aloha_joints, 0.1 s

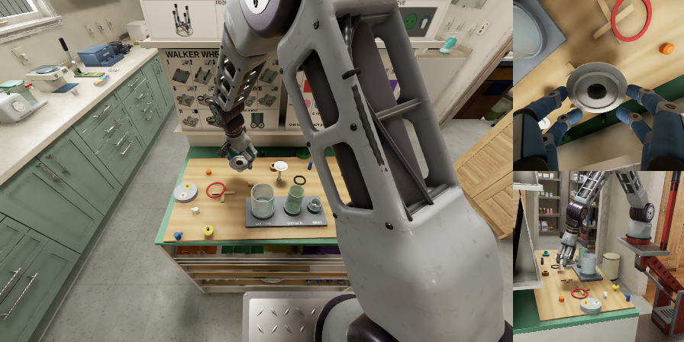R joints -29 41 100 -18 34 -15, 748 249 147, 18 -10 -98, 53 85 1, 79, tips 18 -49 146, 18 46 147, -18 34 146, -18 -32 146. Torso joints 546. Base. Head 0 47. Camera 206 190 657, 68 0 -73, 0 -100 0
[-0.497, 0.716, 1.745, -0.318, 0.595, -0.262, 0.62, 0.018, -0.049, 0.146, 0.018, 0.046, 0.147, -0.018, 0.034, 0.146, -0.018, -0.032, 0.146, 0.546, 0.000, 0.000, 0.000, 0.002, 0.822]

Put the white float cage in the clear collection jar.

[-0.497, 0.592, 1.890, -0.334, 0.622, -0.066, 0.51, 0.018, -0.042, 0.146, 0.018, 0.036, 0.146, -0.018, 0.034, 0.146, -0.018, -0.032, 0.146, 0.546, 0.000, 0.000, 0.000, 0.001, 0.822]
